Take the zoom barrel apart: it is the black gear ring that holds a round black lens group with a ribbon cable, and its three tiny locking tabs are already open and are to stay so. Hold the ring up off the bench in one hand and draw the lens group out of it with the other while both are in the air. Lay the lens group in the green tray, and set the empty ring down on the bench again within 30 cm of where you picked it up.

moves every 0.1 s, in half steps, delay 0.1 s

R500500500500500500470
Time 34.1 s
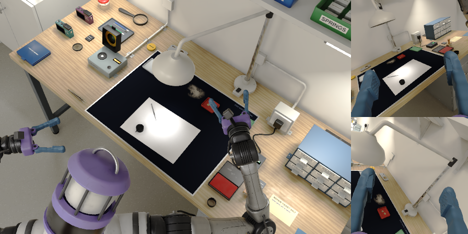C557 R556739428486507599595474515100e587804341 L418771406595507532532501405100e337826341

R490512505497502501500
R475530510495504502500
R459550519490508505500
R444568525487512508500
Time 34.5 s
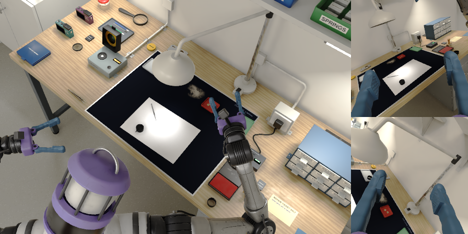C557 R553743430488510599596476514070e587805341 L418771406595507532532501405100e337826341

R437578527485514507500
R435580528485514507500
R435580528485512507500
R435580528484512509500e488492551
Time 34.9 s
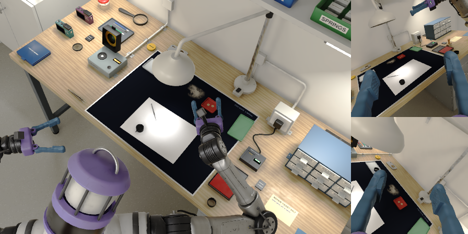C557 R539760436498520598598483506070e588802343 L418771406595507532532501405100e337826341

R435580528484512509500e465518568
R434580530483512507500
R440574525485512507500
R446562521487508506500e466510547
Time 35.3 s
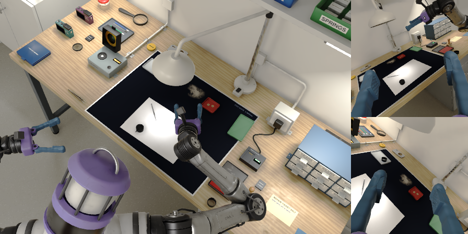C557 R525777443506532595599489498070e581805357 L418771406595507532532501405100e337826341

R451556519488506504500e502450541
R455554518490508505500e519416543
R457558519489510507500e506420549
R457558519487508506500e488440551
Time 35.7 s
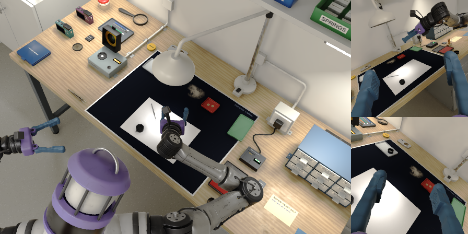C557 R514790447511539591599492491070e578798368 L418771406595507532532501405100e337826341

R448566522485508505500e467462558
R438576525485510507500e448484562
R436580526485512507500e436500560
R436580526485512507500e432514552
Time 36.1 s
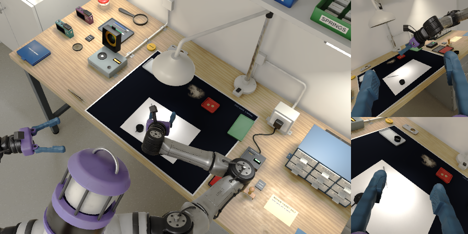C557 R502805452516549586599496483070e571789381 L418771406595507532532501405100e337826341

R433580527487510508500e429522545
R434578525487508506500e428518540
R443566522490508505500e440500536
R456550516492506506500e453480532
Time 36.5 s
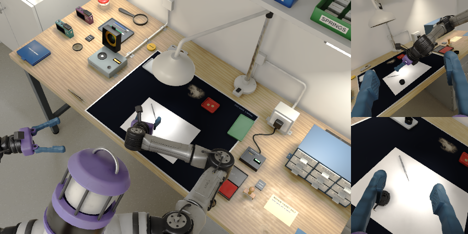C557 R488822458521558579597499476070e555793391 L418771406595507532532501405100e337826341

R471536511494504504500e469482521
R480524508495502502500e479492512
R488514504e487498506
Re497500501
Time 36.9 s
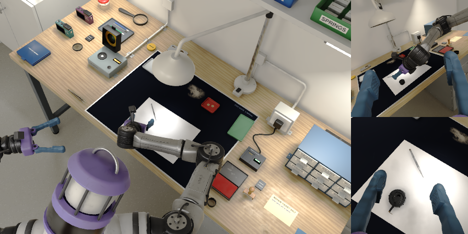C557 R482829461522561576596500472070e547790396 L418771406595507532532501405100e337826341

hold
R500500500
R500502500500500500492
R496512501500498500500e499492504
R491526501500496500486e495486507
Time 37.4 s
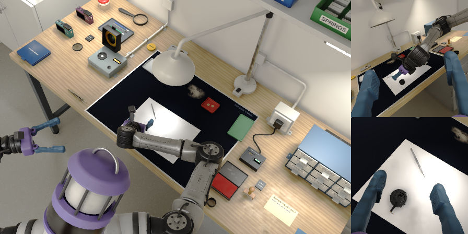C557 R482830461522562576596500473068e546790397 L418771406595507532532501405100e337826341

R491540501e492494506
R489552500500496500500e487496506
R494548500e488500504
R500536500e494506500
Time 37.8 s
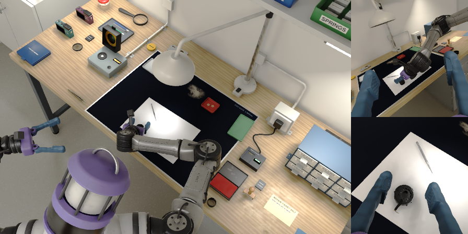C557 R479838461520561576597500475054e544788398 L418771406595507532532501405100e337826341

R500526500499500502500
R500516500
R498508499
hold
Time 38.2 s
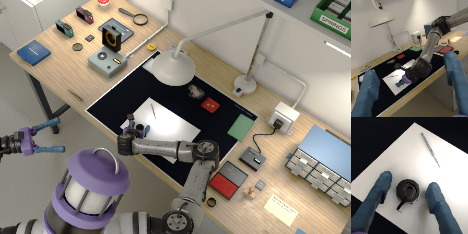C557 R479844461519562576597500475054e543790398 L418771406595507532532501405100e337826341

hold
R500502500500500500490
R501502498500500500490
R501502498500500500490
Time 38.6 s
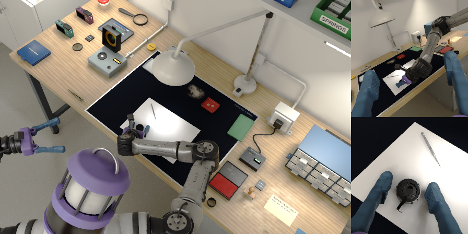C557 R479844461519561577597500475046e543790398 L418771406595507532532501405100e337826341

R500502500500500500490
R500502500500500500490
R500502500500500500490
hold
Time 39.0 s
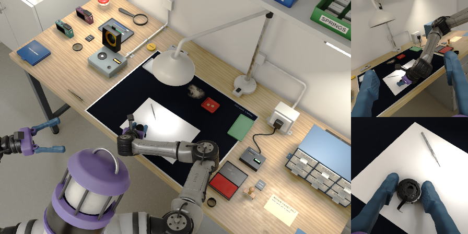C557 R479844461519561577597500475034e543790398 L418771406595507532532501405100e337826341

hold
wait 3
Re502516494
Re504528489
R500498500e504528489 L501502503500500500460
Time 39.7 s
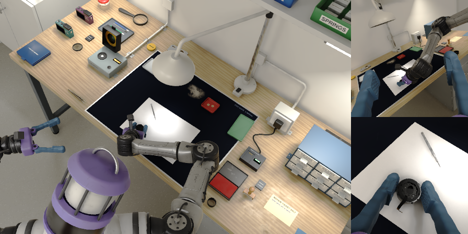C557 R479844461519561577597500475034e543791397 L418771406595507532532501405100e337826341

R500482500500496500500e510516491 L510514508499502504500
R502464501500490500500 L522526516497504508500
R508458494500468500500 L533540527497506514500
R515462486500446500500 L539552533498508516500
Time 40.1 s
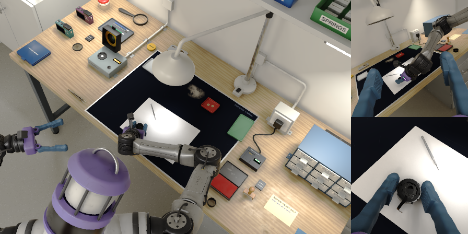C557 R479842461518561577597500478034e546794395 L420773407595509531531501405090e338826343

R521474482500434500500 L545554535496508518500
R521486478498428499500 L545556535496508518500
R520494473497426501500e592450437 L542556536496508518500
R522496474499428502500e575442444 L538554535496506518500
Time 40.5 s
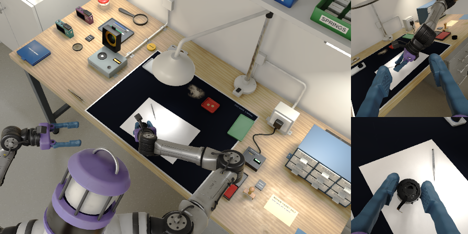C557 R483835458486562578598499518034e567786386 L429784414595521525525502403060e343824351

R519498477499440502500 L534544529497504514500
R515500482499452502500 L528536523498504512500
R512500483499456502500 L522532521499504510500
R512500485500462500500 L519526517499504508500
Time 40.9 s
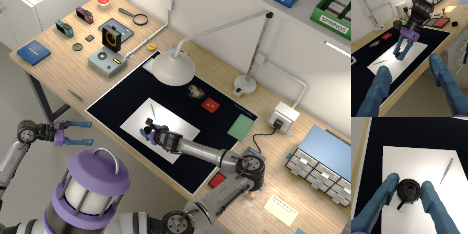C557 R487834452449562560576500565034e578775377 L438796422592533519519502402060e348823358

R509498493500474500500 L515518512498502506500
R508500496500482500500e494460506 L512514508498502506500
R508502496499484497500 L510514508
R506502494501482498500e505508493 L509514510501502504500
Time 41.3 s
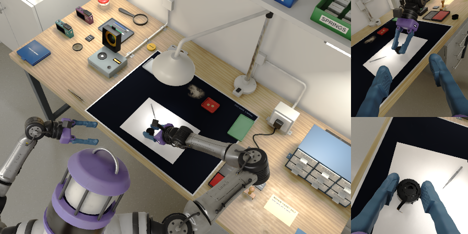C557 R489834450437561547560500580034e578764377 L441801425591538516516502401060e351821361

R505500493500482500500e510526489 L509514510499502504500e504500506
R505500493499482502500e512536485 L509512510499500504500e513498507
R505502491500482500500e508532488 L512512508499502504500
R508504488500474500500 L515520512498502506500
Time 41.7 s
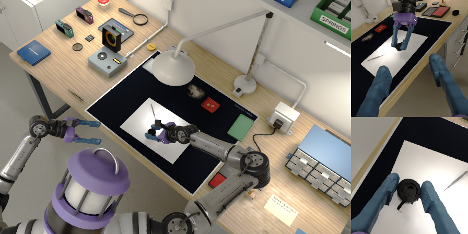C557 R490834449432562540551500586034e580768375 L443803427590540514515502401060e353821363

R514506484500456500500 L524534521499504510500
R521510478500440500500 L536546530497506514500
R522520474500434500500 L543552534497506516500
R520528475499438502500 L538550535497506514500
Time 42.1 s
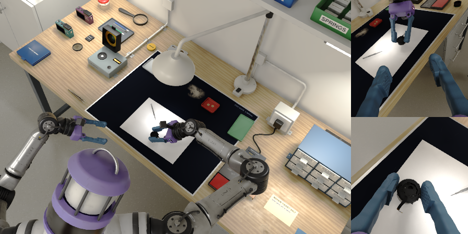C557 R494836445423562516520500598034e580776374 L449811431587547511512501401060e358820367

R512534485499460502500 L532544529499504510500
R504536495 L524534521499504508500
R501526498501498498500 L516520514500502506500
R500514500 L512514508
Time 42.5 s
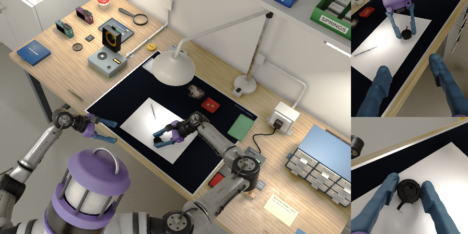C557 R497843442421561492490500599034e575782379 L456820438584554506507500400060e366817373

R500506500 L505506504499500502500
hold
hold
R500502500500500500520 L500500500
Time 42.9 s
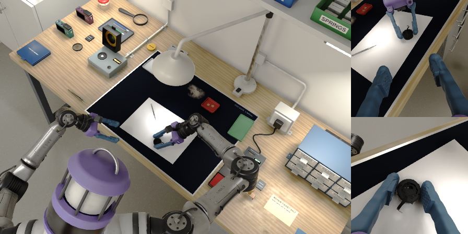C557 R497844442421561492490500600034e574783379 L458822439583556505507500400060e368816374

hold
hold
hold
hold
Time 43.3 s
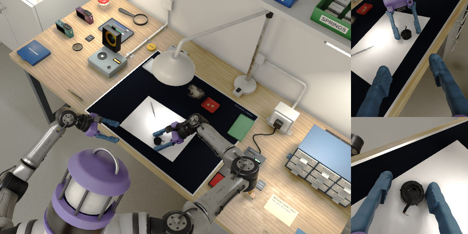C557 R497844442421561492490500599054e574783379 L458822439583556506507500400060e368816374

R500494500
R500482500
R502458501
R502436501 L500500500
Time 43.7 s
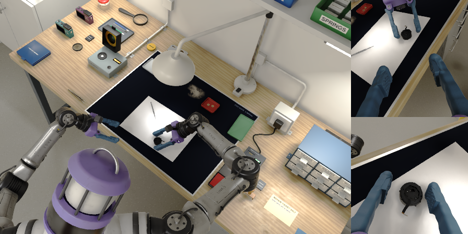C557 R497842442421561492490500600054e575782379 L458822439583556505507500400060e368816374

R517432500500502511500 L515504501
R541442498499508527463 L535512502
R560456498497510539500 L562520505
R568464499497512544500 L583526506
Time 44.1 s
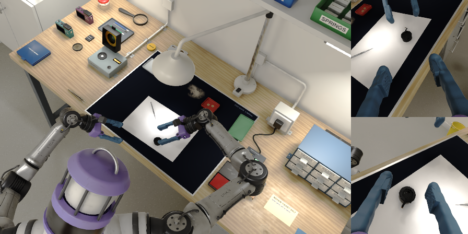C557 R503828441414551495494499600054e580779374 L463824440583556505507500400060e371816375

R562470499499512540500 L593530508
R551476499499510532500 L595530506
R536482500500506523500 L583526504e571494504
R523488500501504515500 L564520504
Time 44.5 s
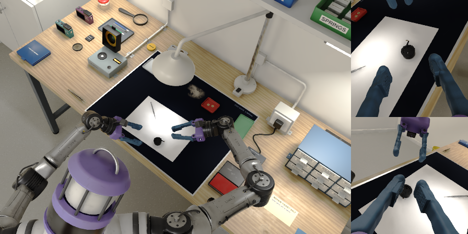C557 R514822441404528501501500600017e585783366 L481830441583556505506499400060e385815378

R513494498499502508500 L545516503
R504498499499502504500 L531510503
R500500500 L519506500
hold
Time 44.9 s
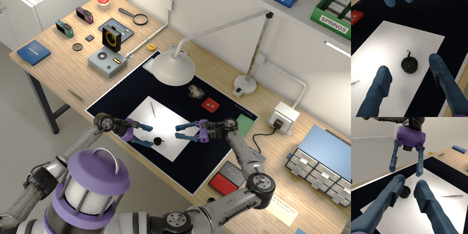C557 R518820441402521504504500600017e585783364 L492833442583556505507500400060e395813378

hold
L502500501500498500496
L515502505500494500500
L528508510500492500494
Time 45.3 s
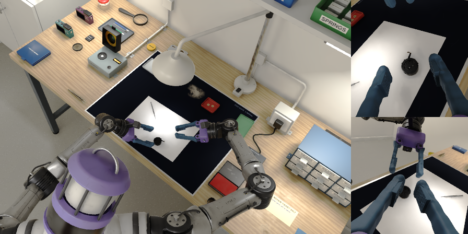C557 R518820441402521504504500600017e585783364 L493833442583556506508500400060e396813378

L530524511500492500500
L525540507500492500500
L516540503
L510532501
